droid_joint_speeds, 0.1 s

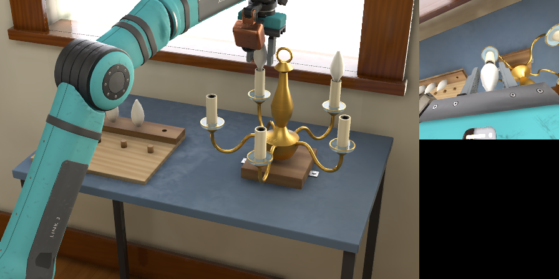R joints 21 29 58 1 94 166, 876 -305 225, -1 2 -100, -12 -99 -2, 44. Base. Camera -699 -711 912, 82 28 -49, 32 -95 -1

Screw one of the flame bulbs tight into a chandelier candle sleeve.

[-0.02, -0.02, 0.02, -0.09, -0.05, -1.63, 0.56, 0.000, 0.000, 0.00]
